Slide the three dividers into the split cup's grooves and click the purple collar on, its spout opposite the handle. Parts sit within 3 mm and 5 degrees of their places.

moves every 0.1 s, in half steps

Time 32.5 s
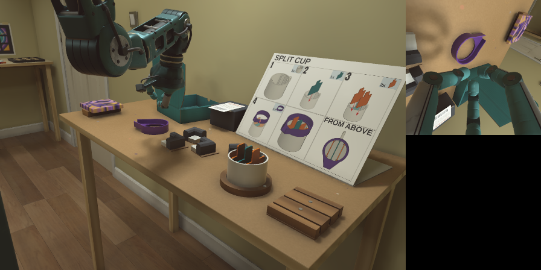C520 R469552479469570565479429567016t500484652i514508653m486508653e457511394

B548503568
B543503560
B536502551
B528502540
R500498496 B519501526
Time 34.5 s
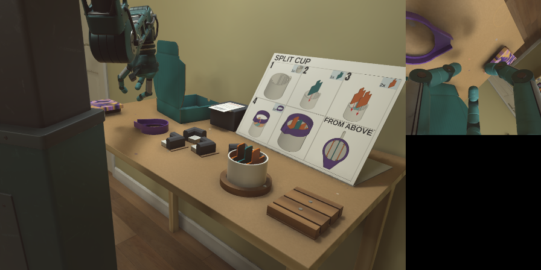C520 R446553504462584538431447548049t500466653i528516653m472516653e453509425

R538512486482458460500t500482500i516509500m484509500
R540504487479460461500t500482500i516509500m484509500
R538498490477462462500t500482500i517510500m484510500
R531496491478466464500t500484499i515509499m485509499
R525494492481472469500i510506499
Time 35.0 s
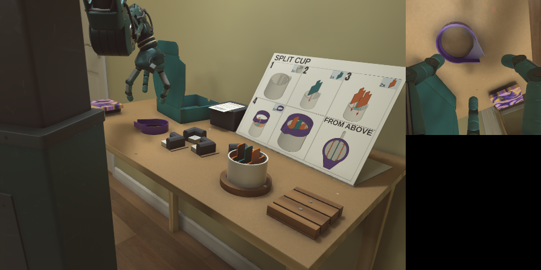C520 R457555500486598511404483524105t500438653i552530653m448530653e451505433

R522494494486476476500
R515494495489482483500t500499500m498501500
R509496496492488488500
R506498499496494493500
hold
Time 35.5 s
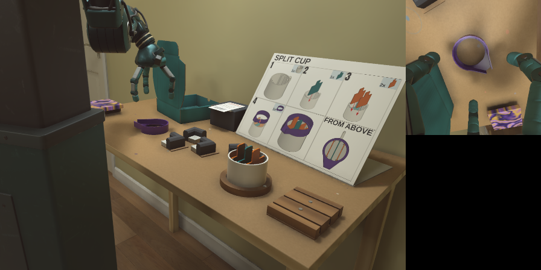C520 R461554498500600500401500510116t500434652i557533652m443533652e449504435

hold
hold
R502522499
R504546498
R506564499
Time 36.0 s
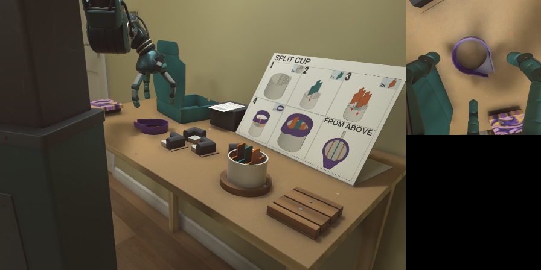C520 R461558498500600500401500510116t500434652i557533652m443533652e449505434

R509572500500502500500
R506568499
R504560498
R502546499
R500534500
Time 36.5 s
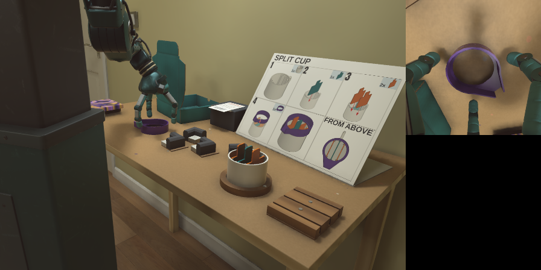C520 R463576498500600500401500511116t500434652i557533652m443533652e450504435

R500526500
R500524500
R500514500
R500504500
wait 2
Rt500507500i495497500m505497500
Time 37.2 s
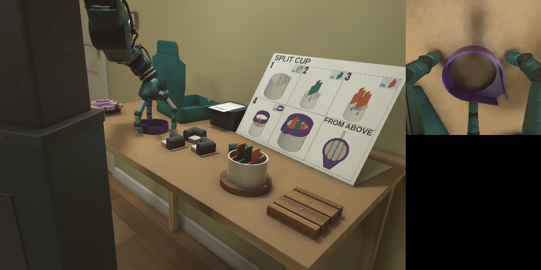C520 R463580498500600500401500511115t500434652i557533652m443533652e449503437

Rt500513500i490494500m510494500
Rt500512500i489494500m511494500
Ri489494500m511494500
Rt500503500i491495500m510494500
Ri486492499m514492499
Rt500516498i472484494m528484494
Rt500527495i461477487m539477487
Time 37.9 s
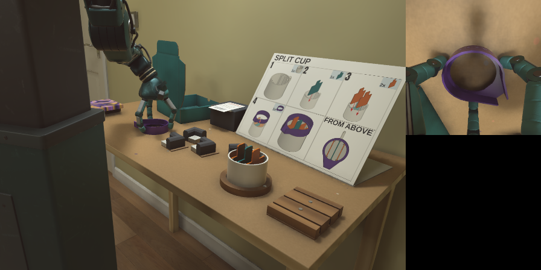C520 R463580498500600500401500511091t500445652i546527652m453527652e449503437

R500488500500502500500
R502466499503504501500i462478488m538478488
R506454495509516505500t500525496
R514458487519534506500
R517464480527550509500m538477488
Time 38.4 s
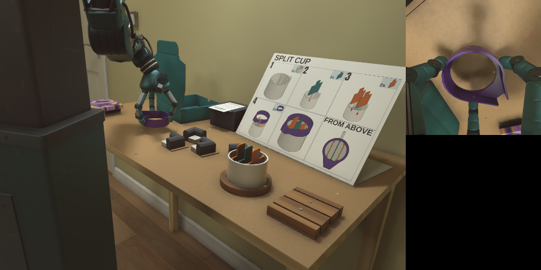C520 R464572497498600507403496524090t500446652i546526652m454527652e451506431

R520468477530558512500
R522472476530562512500
R522476476530560512500
R521480474528558511500i463477488m537477488
R522484472527558509500i463477488m537477488
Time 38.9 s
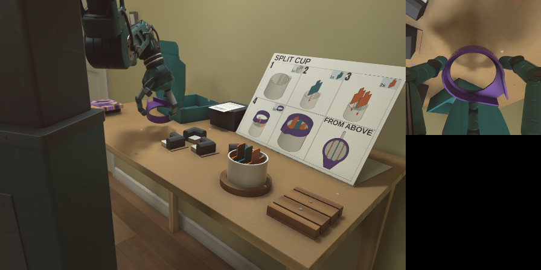C520 R470564491500593536430474567090t500446652i546526652m454527652e454512417

R523488471524558508500i463477488m537477488
R524490466524558508500i463477488m537477488
R524492466524556508500i463477488m537477488
R524494464522556509500i463477488m537476488
R524494464520556508500i463477488m537476488
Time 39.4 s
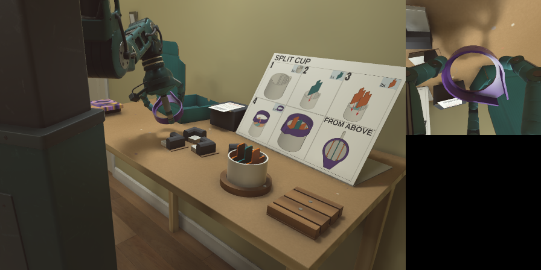C520 R476561483517584552475453584090t500446652i546526652m454527652e453514403

R524494464517556507500i463476488m537476488
R524492464515556508500i463476488m537476488
R524490462516558510500i463476488m537476488
R525488461518560509500i463476488m537476488
R527486460518562509500i464476488m537476488
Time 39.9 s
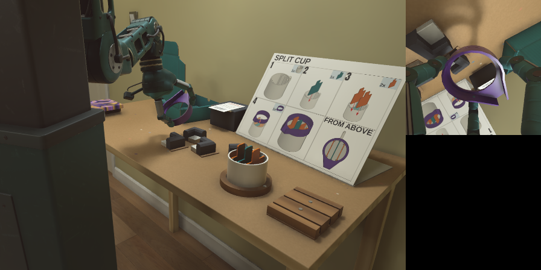C520 R483559474536578550519441579090t500446652i546526652m454527652e452515394

R530484456516566510500i464476488m537476488
R531482454517570512500i464476488m537476488
R532482451517572512500i464476488m536476488
R533480450517574512500i464476488m536475488
R535478449518576514500i464476488m536475488
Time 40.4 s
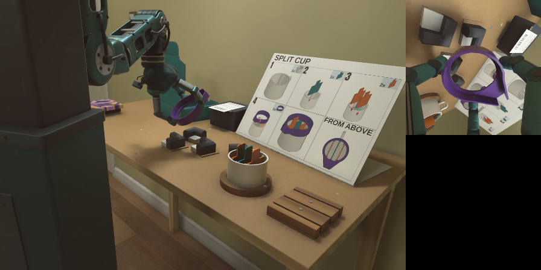C520 R491555461556576533564435541090t500446652i546526652m454527652e450514388

R535480449518576514500i464475488m536475488
R536482447518576514500i464475488m536475488
R537482448518576514500i464475488m536475488
R538484450519576515500i464475488m536475488
R540486449519576515500i464475488m536475488
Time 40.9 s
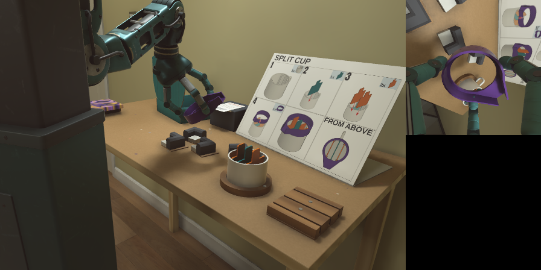C520 R502549445557582502579446471090t500446652i546526652m454527652e447514387

R541488447519576515500i464475488m536475488
R541490447521574516500i464475488m536475488
R541492447521574516500i464475488m536475488
R542496444521576516500i464475488m536474488
R542500444521574516500i464475488m536474488
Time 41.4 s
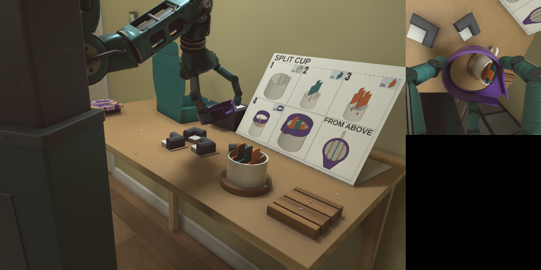C520 R511547431540590486550465420090t500446652i546526652m454527652e447514391

R544502445521572516500i464475488m536474488
R544502445524572517500i464474488m536474488
R543504443524574517500i465474488m536474488
R542506444521570516500i465474488m535474488
R539506448521566516500i465474488m535474488
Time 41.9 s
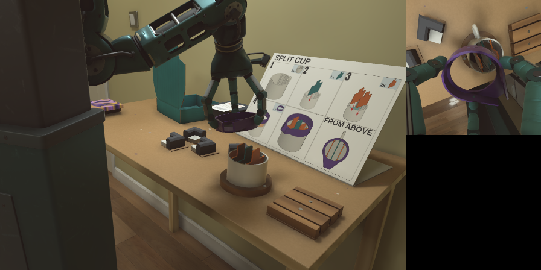C520 R522548416514598488490489401090t500446652i546526652m454527652e453515394

R533504455520558513500i465474488m535474488
R529504464516548510500i465474488m535474488
R519512475510532506500t500526496i465474488m535474488
R511522486504518505500i465474488m535474488
R504522494501508502500i465474488m535474488
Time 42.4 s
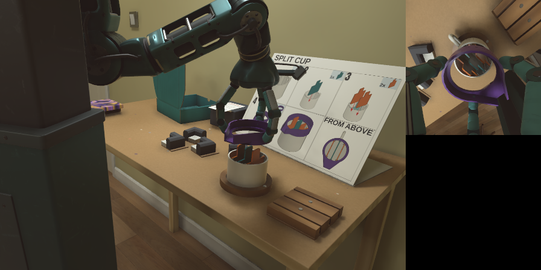C520 R529551407500600500449500414090t500446652i546526652m454527652e457514394

R499512498i465474488m535474488
Ri465474488m535474488
Ri465474488m535474488
Ri465474488m535474488
R501508502500502500500i465474488m535474488
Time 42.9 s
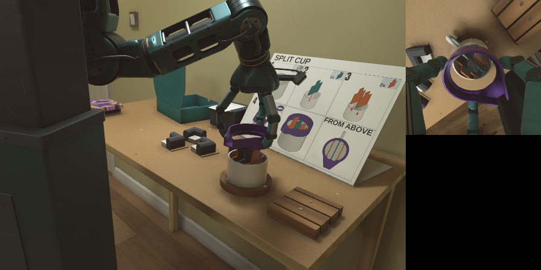C520 R529553407500600500447500415090t500446652i546526652m454527652e457514394

R499526503501504502500i465474488m535474488
R499536503503504501500i465474488m535474488
R498534501i466474488m535474488
R500526500i466474488m535474488
R500520500i466474488m535474488
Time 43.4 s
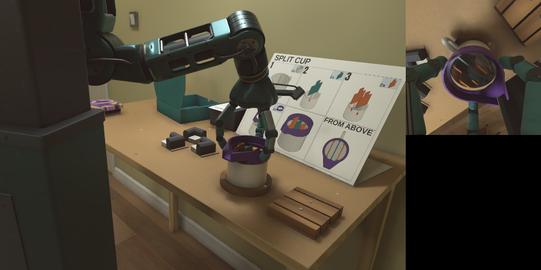C520 R529561407500600501445501416090t500446652i546526652m454527652e455515394

R500516500i466474488m534474488
R500516500i466474488m534473488
R500510500i466474488m534473488
R500504500t500527495i466474488m534473488
Ri466474488m534473488
Ri466474488m534473488
Ri466474488m534473488
R500504500i466474488m534473488
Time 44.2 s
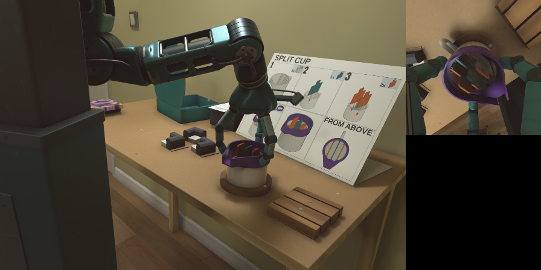C520 R529564407500600501445501416090t500447652i546526652m454527652e454515394

R500510500i466474488m534473488
R500516500i466474488m534473488
R500520500i467474489m534473489
R500524500i467474489m534473488
R500528500t500524496i462478488m538478488
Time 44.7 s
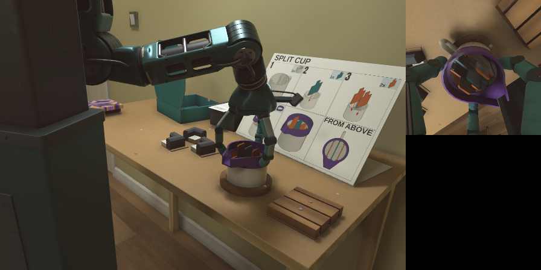C520 R529565407501600501445501416090t500447652i546526652m454527652e454514394

R500530500
R500532500
hold
hold
R501524502
R501516502
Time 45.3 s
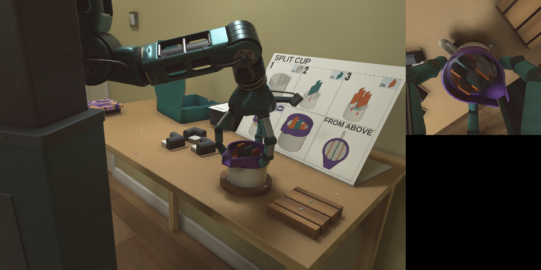C520 R529565407501600501445501416090t500446652i546526651m454527651e454515394

R501510502
R501504502
R501496502
R501492502
R501492502
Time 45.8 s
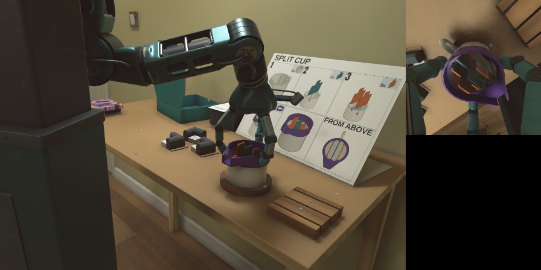C520 R529564407500600501445501416090t500446652i546526652m454527652e454515394

hold
hold
hold
hold
R500504500t500519498i471483493m529483493
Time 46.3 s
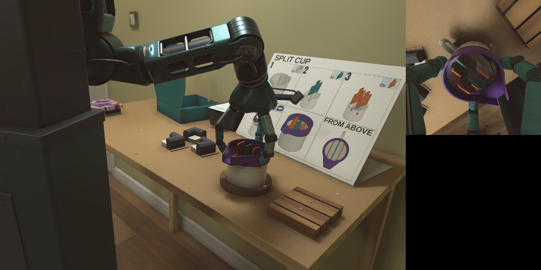C520 R529563407500600501445501416090t500446652i546526652m454527652e454515394

R500508500t500506500i490494499m510494499
Rt500499500i501500500m499500500
Rt500499500
Rt500498500i501501500m499501500
Rt500498500i501501500m499501500
Rt500495500i505503500m496502500
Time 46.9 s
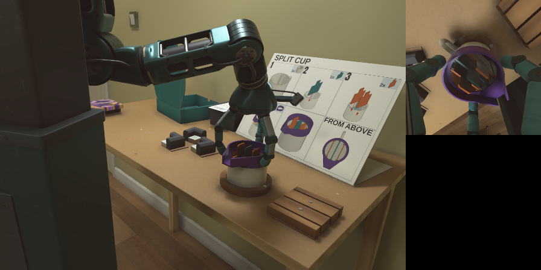C520 R529564407500600501445501416097t500443652i548528652m451528652e454515394

R500498500t500492500i508505500m491505500
R500482500m493504500
R500464500i504502500
R492450497t500499500m500500501
R480440496
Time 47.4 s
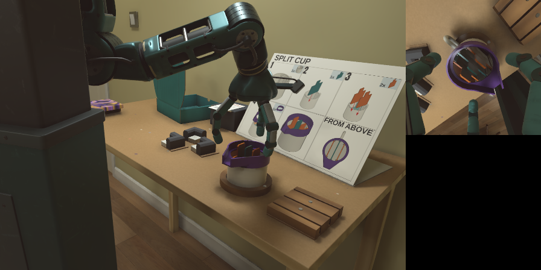C520 R528556407500600501445501416112t500436652i556532652m444532652e455515394

R459430493
R443424492
R440428491
R446436491
R461452493
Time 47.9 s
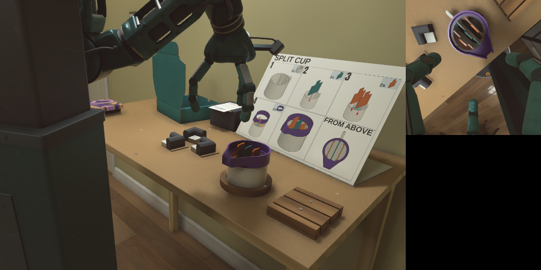C520 R515537405501600501445501416112t500436652i556532652m445532653e449515394

R473468495
R487484497
hold
R500498500
hold
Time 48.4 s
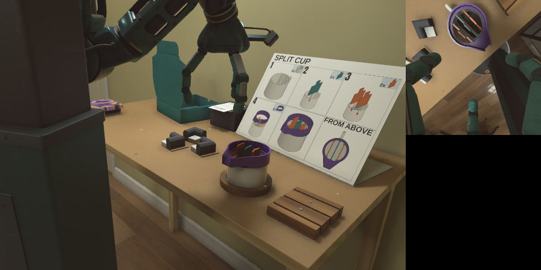C520 R512534404500600501445501416112t500436652i556532652m445532653e449514395

hold
hold
hold
hold
hold
